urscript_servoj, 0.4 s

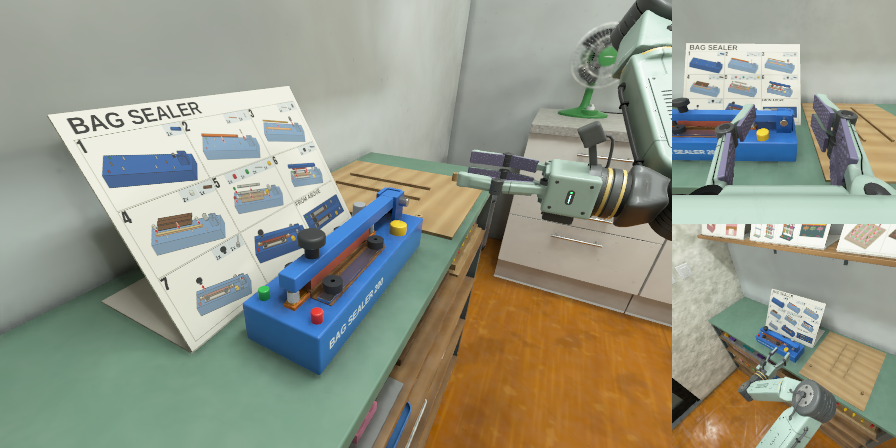R joints 19 120 -113 135 -162 104 127, 730 219 165, 100 1 0, 1 -100 0, 70. Torso joints 606. Base. Camera 657 745 323, 46 -77 -45, -86 -51 0
servoj([0.3339, 2.0929, -1.9647, 2.3567, -2.8255, 1.8087, 2.2164])
rq_move(106)
set_torso([0.606])
set_base([0.000, 0.000, 0.0000])

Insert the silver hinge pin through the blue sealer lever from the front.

halt
